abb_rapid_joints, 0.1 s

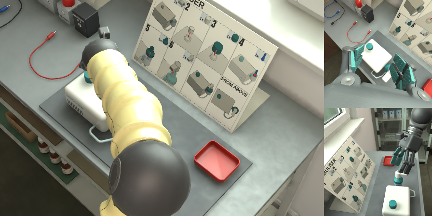R joints 150 3 45 104 138 25 46, 702 208 259, 40 40 -82, 41 -88 -23, 78. Torso joints 428. Camera 82 -449 1366, 45 34 -82, 61 -79 1
MoveAbsJ [149.8,3.3,45.3,104.4,138.4,25.0,45.8], vmax, fine, tool0;
g_MoveTo 77.9;
Set_torso [427.9];

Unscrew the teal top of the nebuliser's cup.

MoveAbsJ [144.4,4.5,49.0,97.7,141.7,44.2,49.7], vmax, fine, tool0;
